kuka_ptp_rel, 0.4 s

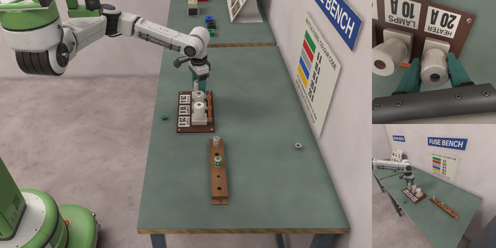R joints -79 82 105 97 100 76 137, 768 338 67, 0 1 -100, -37 93 1, 48. Torso joints 483. Base. Camera 722 -827 871, -1 76 -65, 100 -2 -4

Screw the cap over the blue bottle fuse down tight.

PTP_REL {A1 -0.53, A2 -2.76, A3 -2.89, A4 -0.32, A5 1.90, A6 3.16, A7 -46.72}
